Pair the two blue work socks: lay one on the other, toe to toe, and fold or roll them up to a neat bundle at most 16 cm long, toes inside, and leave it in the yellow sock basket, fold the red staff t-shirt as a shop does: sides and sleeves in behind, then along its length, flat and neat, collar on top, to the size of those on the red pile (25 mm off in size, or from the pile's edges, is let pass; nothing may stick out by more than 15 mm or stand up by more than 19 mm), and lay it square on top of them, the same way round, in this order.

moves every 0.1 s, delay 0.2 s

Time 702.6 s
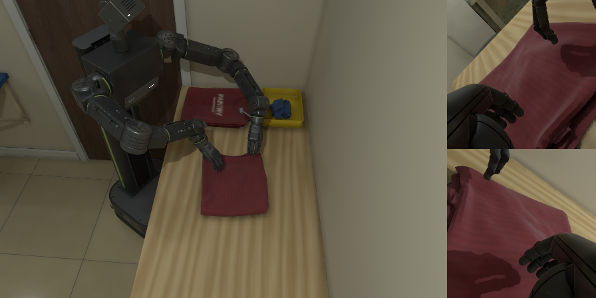C549 R495800482495600503586506449070t512498604i518581605m503581605r489581602l477581590e427718447 L534799509499600491513509599071t513502604i518419605m504419605r489418602l477421590e506747601

R523502454499499498500e498502498 L481503490490494501500
R522502455499499498500 L481503491490494501500
R521503457499499498500 L482503491490495501500
R519503460499499498500 L484503492491495501500
R518503464499499498500 L485503492492496500500
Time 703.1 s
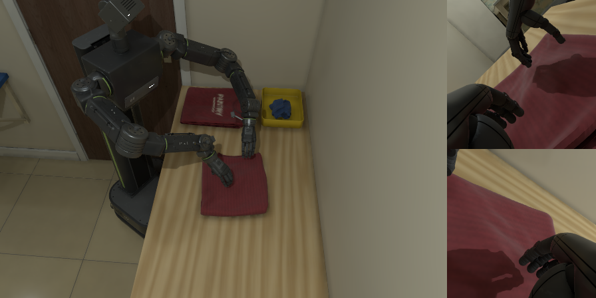C549 R504801464497600502587503450070t512498604i518581605m503581605r489581602l477581590e426719445 L527801504499598478505522597071t513502604i518419605m504419605r489418602l477421590e504750605

R515503468499499498500 L487503493493496500500
R513504473499500498500 L488504494494497500500
R510504480499500498500e506507506 L491504495496498500500
R507505486 L493505496
R504506492 L496505498499499500500
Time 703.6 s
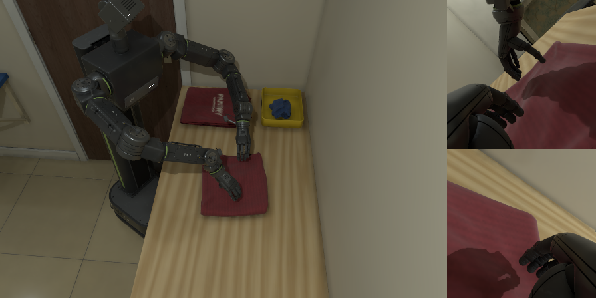C549 R512803450499600501587501451070t512498604i518581605m503581605r489581602l477581590e427723447 L522802501501595467500533595071t513502604i518419605m504419605r489418602l477421590e502753606

R502508495e502511504 L497507499
R500510497e501516503 L498509499
R500513498e500517504 L498511499
R499514498e500517504 L499512499
R499515499e503514506 L499512499
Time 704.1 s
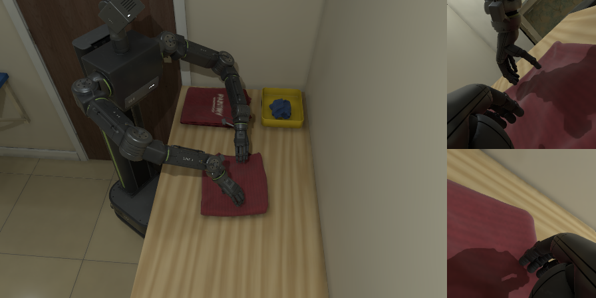C549 R514807447500600500587500451070t512498604i518581605m503581605r489581602l477581590e427727448 L521805500501594466498534594071t513502604i518419605m504419605r489418602l477421590e501755606

R499513500e503512506 L499511500
R499511500 L498508500
R499507500 L499505500
hold
hold
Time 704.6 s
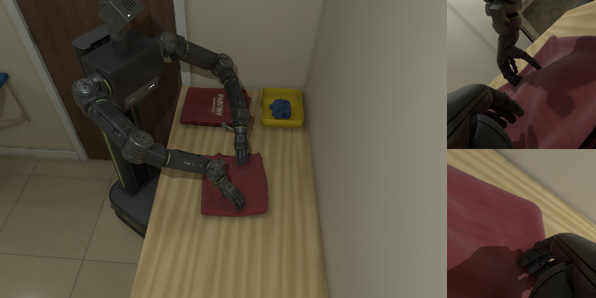C549 R514813446500600500587500451070t512498604i518581605m503581605r489581602l477581590e428732450 L521811500501594466499534594071t513502604i518419605m504419605r489418602l477421590e500757604

hold
hold
R498500498
R498500495
R499500492i499500500m501500500
R499500490
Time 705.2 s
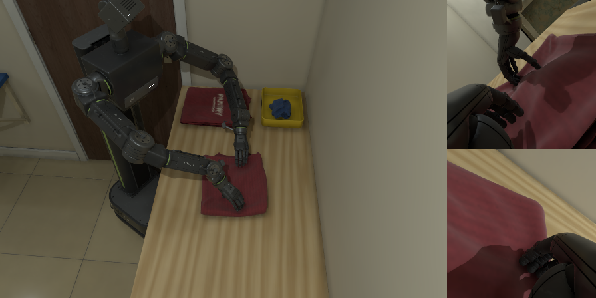C549 R514813445500600500587500451071t513497604i518581605m503581605r489581602l477581590e428732450 L521811500501594466498534594071t513502604i518419605m504419605r489418602l477421590e500757604

R499500489
R498500489 Lt499499500
R498500489
R498500489m499501500
R499500490
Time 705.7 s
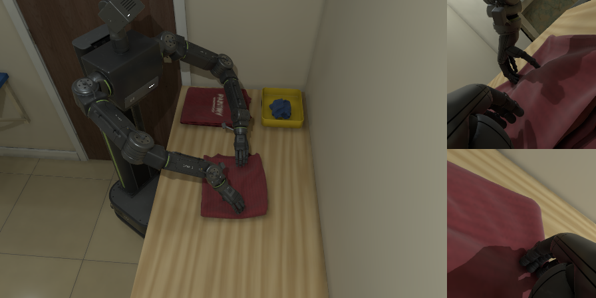C549 R515813441500600500587500451071t513497604i517581605m504581605r489581602l477581590e427733450 L521811500501594466498534594070t512502604i518419605m504419605r489418602l477421590e500757604

R499500492i500501500
hold
Lt500501501
Ri501500500
hold
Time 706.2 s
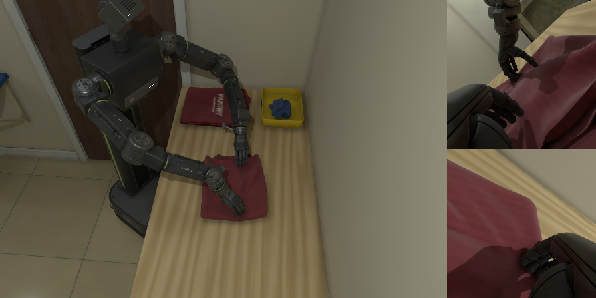C549 R515813439500600500587500451071t513497604i517581605m503581605r489581602l477581590e427733450 L521811500501594466498534594070t512502605i518419605m504419605r489418602l477421590e500757604

Rr500501500
Lt500501499
hold
Rt499502501
R498498500 L498498500t501502499
R498493501 L499493500501501500500
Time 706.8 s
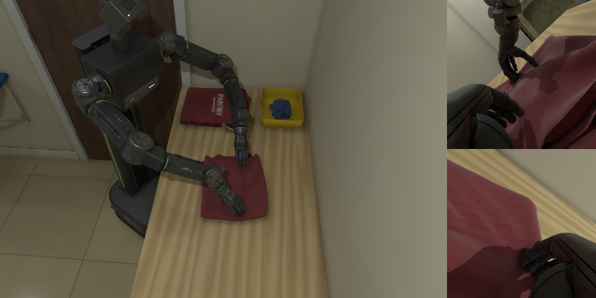C549 R515813438500600500587500451071t513497604i518581605m503581605r490581602l477581590e427733450 L521811500501594466499534594070t512502605i518419605m504419605r489418602l477421590e500757604

R497487503t499501500 L499487501502501500500
R497481505t499499499 L500481501504501500500t500499500
R496477506t500505501i499496501m500498500r500495500l500497501 L500479501505502500500t500499500
R495479506t501499499i499500500m500499500r500499500l500501499 L499481501505502500500
R495482509i500501500r500501500e498486495 L500484502506503500500
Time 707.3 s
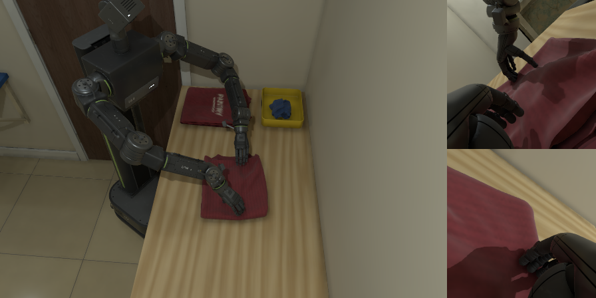C549 R514808440500600500587500451069t512499605i518580605m503581605r490581602l477580590e426729447 L521806500500595470500530595071t513503604i518419605m504419605r489418602l477421590e501754605

R493488514m500501500 L501490503507503499500
R491492520501500502500t500498500r500501500 L503493503508504499500
R488495530502500503500 L504496505510504499500
R486496539502500504500 L506497506511505499500
R483496548503500505500e503491502 L507497507513505499500
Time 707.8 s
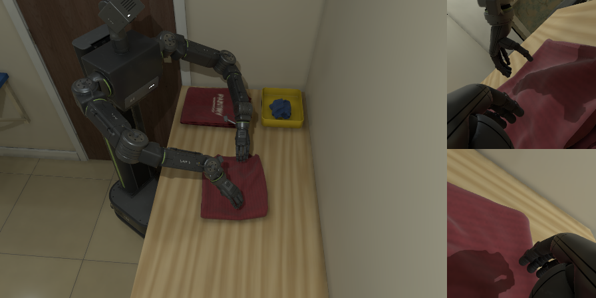C549 R511803446499600501587501451071t513497604i518581605m503581605r490581602l477579590e424724445 L522802502499598480505520598071t513502604i518419605m504419605r489418602l477421590e504751603

R481497554503499506500e507493505 L508498508514506499500
R479497559504499507500e509494507 L509497509515506499500
R477497562504500507500e511495509 L510498510515506498500e508488483
R476498564505500507500e512496511 L510498509515506497500
R476498564505500507500e513498513 L510498509514506497500
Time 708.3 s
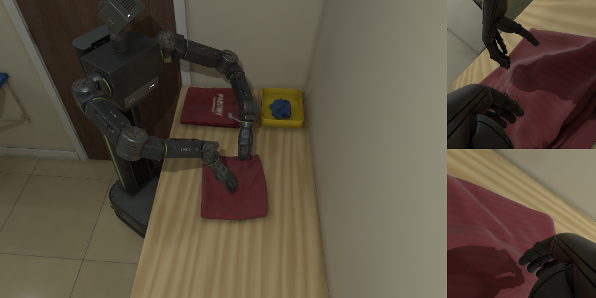C549 R504802466492600504587509452071t513498605i518581605m503581605r490581602l477579590e426721446 L526801505500600498512502599071t513502604i518419605m504419605r489418602l477421590e507747598

R477498561504500508500e514500515 L510498509513506497500
R478498557504500507500e515502516 L510498508512506497500
R480499550503500506500e514502516 L509498507511505498500
R481499542503500505500e512503514 L508499506509504498500
R484499531502500504500e509501511 L506498504507503498500
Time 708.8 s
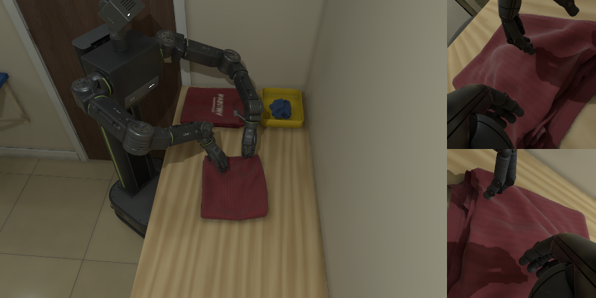C549 R495801492482598510585520452071t513498605i518581605m503581605r490581602l477579590e432721452 L531801510504598517521483596071t513502604i518419605m504419605r489418602l477421590e509743592

R487500521502499503500 L504500502
R490503512 L503503501503501499500
R492508506 L503508500
R493514502 L502514499
R494517501 L501516499
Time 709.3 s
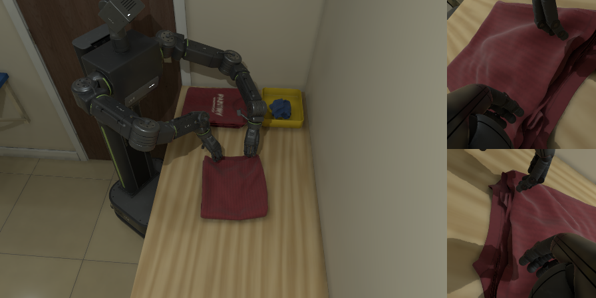C549 R489801503478597512585526453071t513498605i518581605m503581605r490581602l477579590e434722455 L534801512506597525524474594071t513502604i518419605m504419605r489418602l477421590e510742589

R495516500 L501515499
R494512501 L502512500
R493507500 L504507500
R490503500 L506503499
R488501500 L508501498
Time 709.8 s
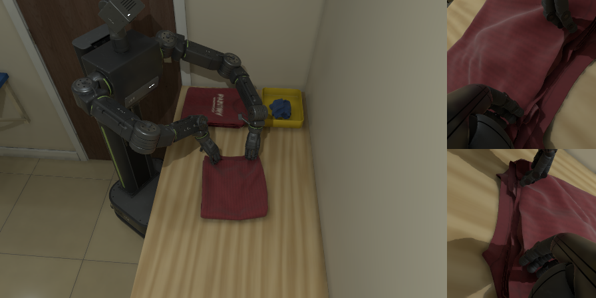C549 R487808503477597512585526453071t513498605i518581605m503581605r490581602l477579590e434726455 L535808511506596526524474594071t513502604i518419605m504419605r489418602l477421590e509745587

R487500500 L510500498
R486500500 L512499498
R485500499e497496495 L512499498
R486500499e497498496 L512499498
R487499499e497498496 L511499499
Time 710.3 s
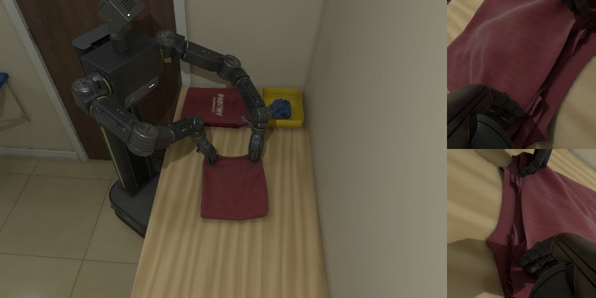C549 R482808503478597513585526453071t513498605i518581605m503581605r490581602l477579590e432726453 L540808511506597525524474594071t513502604i518419605m504419605r490418602l477421590e509745583

R490499499 L508499499
R493499499 L505498499499500499500
R497497499499500498500 L502496499497500500500
R501494500498500496500 L500493498495500501500
R504489500496500493500 L497489498492500502500
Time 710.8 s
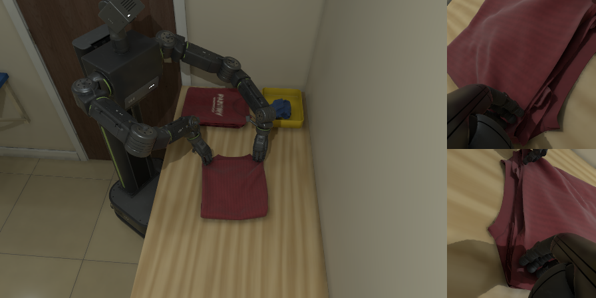C549 R479808503478597512585525453071t513498605i518581605m503581605r490581602l477579590e431725452 L544808510506597525524474594071t513502604i518419605m504419605r490418602l477421590e509745581

R506486500494500490500 L496486498489500502500
R507484500493501488500 L496483498487500503500
R507483500493500488500 L496483498487500503500
R507484500494500489500 L496484498488500504500
R505487500495500491500 L497488499490500503500
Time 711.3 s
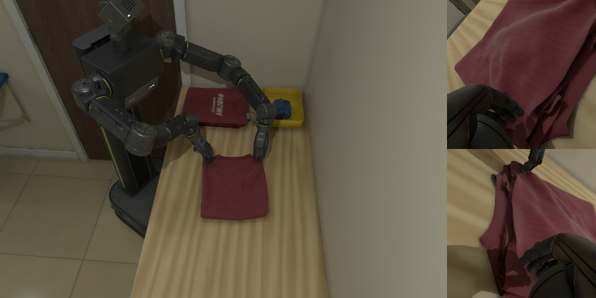C549 R481804503490599505587511452071t513498605i518581605m503581605r490581602l477579590e432723452 L543803509503599511524488596071t513502604i518419605m504419605r490418602l477421590e509745587

R503492500497500494500 L497492499
L498496500497500501500
hold
hold
hold
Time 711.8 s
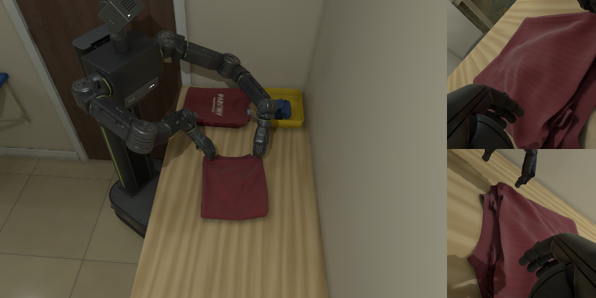C549 R484799503500600500587500451071t513498605i518581605m503581605r490581602l477579590e433722453 L542800508500600500525500597071t513502604i518419605m504419605r490418602l477421590e508746590

hold
R498500499
hold
hold
R498500499
Re501497501
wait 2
